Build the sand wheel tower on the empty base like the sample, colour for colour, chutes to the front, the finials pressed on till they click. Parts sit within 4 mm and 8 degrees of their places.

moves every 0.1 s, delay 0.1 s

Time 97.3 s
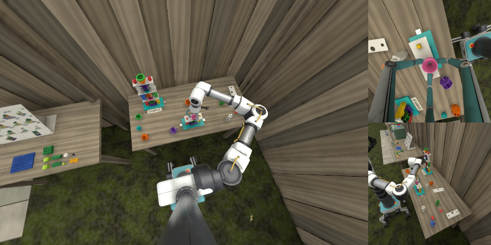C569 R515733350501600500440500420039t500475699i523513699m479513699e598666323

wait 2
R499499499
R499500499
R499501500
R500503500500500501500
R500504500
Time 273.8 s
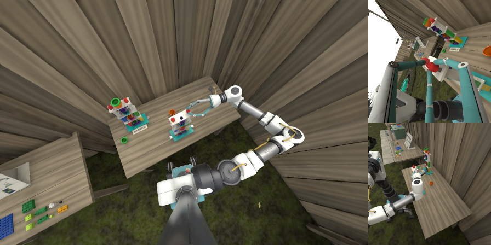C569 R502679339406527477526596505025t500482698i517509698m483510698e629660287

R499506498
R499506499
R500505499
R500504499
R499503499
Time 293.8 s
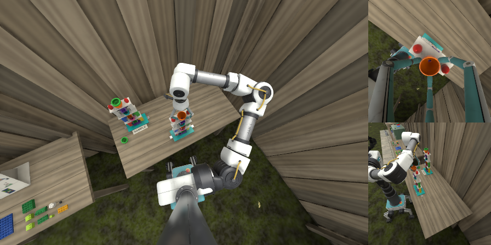C569 R491679329500600500580500560053t500468699i528517699m471518699e578623329

hold
R499499499
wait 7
Rt500511498i485492496m516490496
R499500499t500503499i496498499m505497499
R499501499t500499500i501500500m499500500
Rt500499500i501501500m499501500
Rt500498500i501501500m498501500
Rt500498500i502501500m498501500
Rt500495500i504502500m496502500
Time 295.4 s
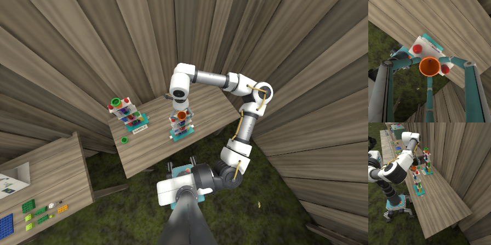C569 R491679329500600500580500560058t500466699i530518699m469519699e578623329

Rm497501500
hold
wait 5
R500498498
R500496498
R499493498
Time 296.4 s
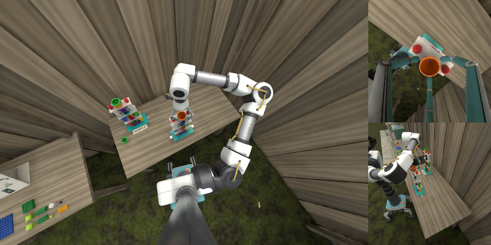C569 R491679329500600500580500560065t500461699i533520699m466520699e578623329

R499487499
R499482499
R499478499
R499478498t500497500i503501500m498501500
R499482498
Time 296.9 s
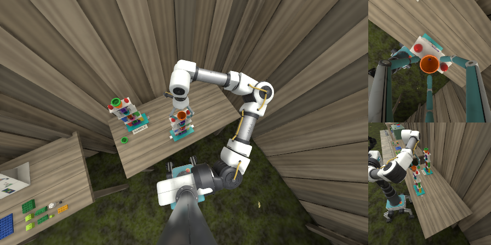C569 R491674329500600500580500560066t500461699i533520699m466520699e577621328

R499487498
hold
hold
R499498499
hold
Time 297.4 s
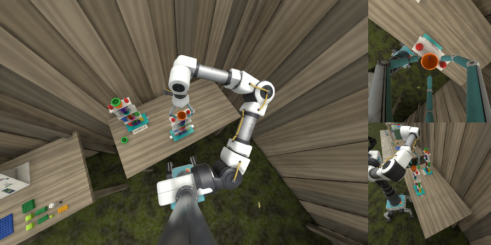C569 R491670329500600500580500560070t500459699i536521699m464521699e577619327

hold
hold
B498503502
B494511507
B488522513
B481533519
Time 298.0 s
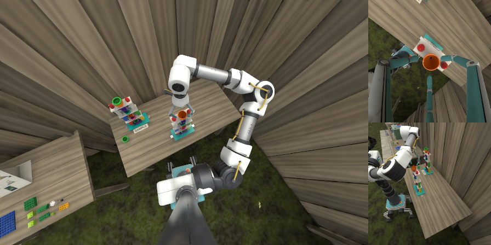C569 R489670328499600500580501560070t500459699i536521699m464521699e572619326

B475543525
B471550530
B469554533
B467555534
B466555534
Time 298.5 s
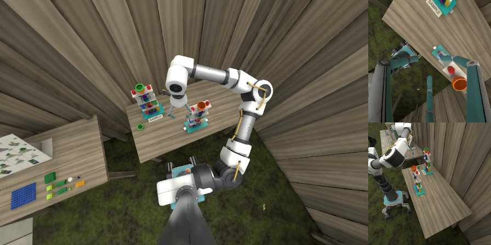C569 R489669328500600500580499560070t500459699i536521699m464521699e577618329

B467553533
B471549530
B475542526
B480534522
B485525516
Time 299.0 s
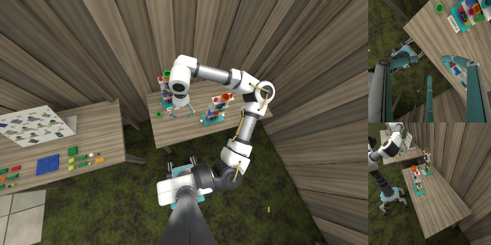C569 R493669329501600500580499560070t500459699i536521699m464521699e582619329

B492514509
hold
hold
hold
hold
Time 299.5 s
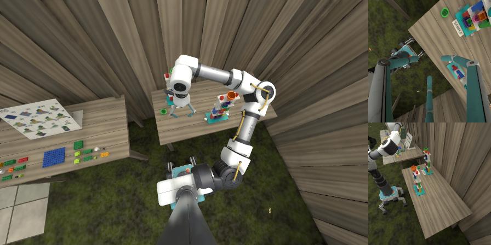C569 R493670329500600500580500560070t500459699i536521699m464521699e578620327

hold
hold
hold
hold
hold
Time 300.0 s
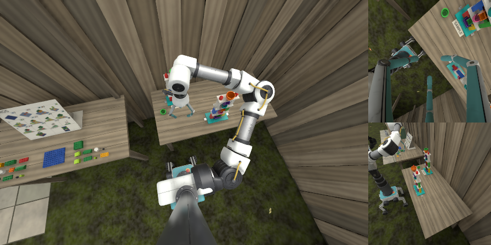C569 R491669329500600500580500560070t500459699i536521699m464521699e577619327

hold
R497503501500501500500
R493509504501502500500
R487521511501504499500
R481531517502506499500
R476542524502508499500
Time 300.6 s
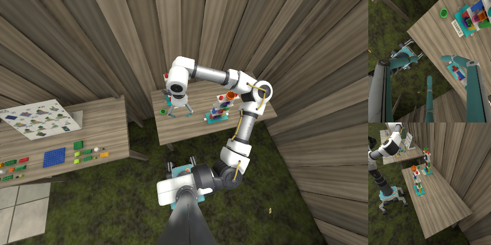C569 R488675332501600501582499557070t500459699i536521699m464521699e574621330

R472549527503509499500
R470553529503509499500e475519514
R469555530504509499500
R468555531504510500500
R468555531504510500500
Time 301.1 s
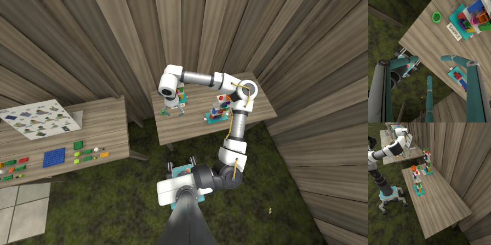C569 R478694343503600504588496547070t500459699i536521699m464521699e565627334

R469555531504510500500
R469555531504510500500
R469555530504510500500
R469555530504510500500
R469555530505510500500
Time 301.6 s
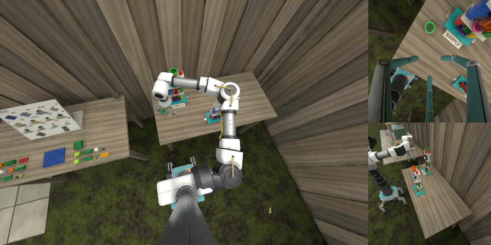C569 R465718357505600508594493533070t500459699i536521699m464521699e551637339

R469555530505510500500e461528504
R469554531505510500500e462529501
R469554531504510501500e461530499
R470554530504509501500e460534497
R473554528504508501500
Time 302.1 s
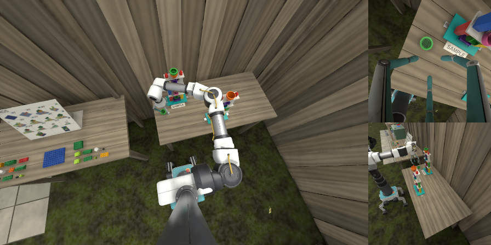C569 R453741370506599512598492519070t500459699i536521699m464521699e535649341

R477550522504507501500
R483544517503505500500
R489533509503503500500
R494522504502502500500
R497512501
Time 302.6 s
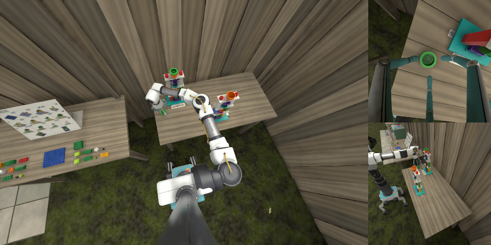C569 R446760379508599515599491510070t500459699i536521699m464521699e521662338

hold
hold
hold
hold
R500502500
R500506500
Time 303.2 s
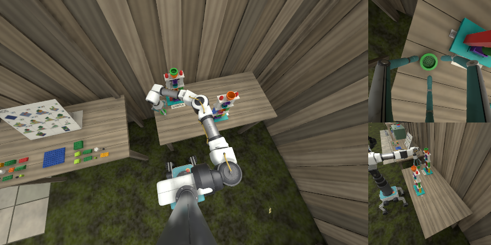C569 R445762379507599515599491509070t500459699i536521699m464521699e520664338

R500514501
R500519501500499501500t500501500i499499500m501499500
R500518500t500504500i495496500m506496499
R500514500t500501500i499499500m501499500
Rt500505499i494496499m507496499
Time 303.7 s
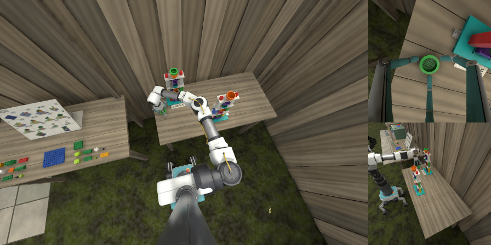C569 R445769380506599515599492510063t500461699i533519699m468518699e520668337

Rt500499501i502501501m498502501
Ri502501501
Rt500501501i499500501m501499501
Rt500505500i495498500m504497500
hold
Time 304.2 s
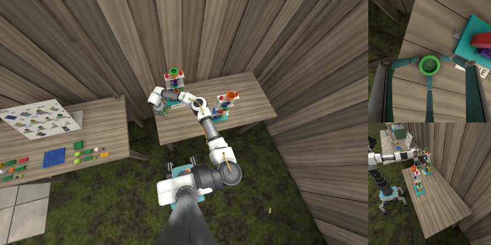C569 R445770380506599515599492510060t500463700i532518700m469518700e519669337

Rt500505500i495497500m505497500
Rt500502500i498499500m502499500
Rt500508498i490494497m510494497
Rt500514497i482489495m518490495
Rt500517495i478487493m523487493
hold
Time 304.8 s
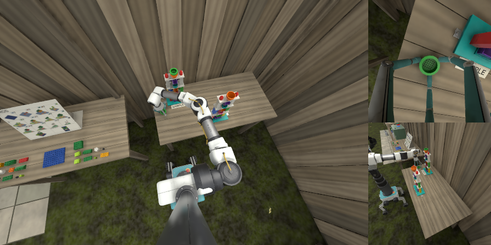C569 R445770380506599515599492510054t500467699i529517699m471516699e519669337

R499495499t500516496
R499491498t500515497
R499482499
R500477499
R500477499
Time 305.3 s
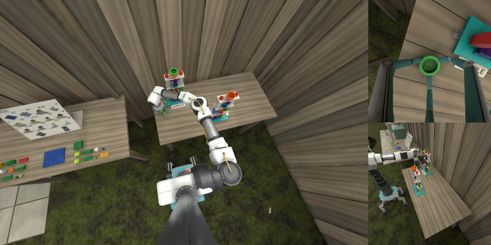C569 R445767380506599515599492510053t500468699i529517699m471517699e520668337

R500482498
hold
R499493499
hold
hold
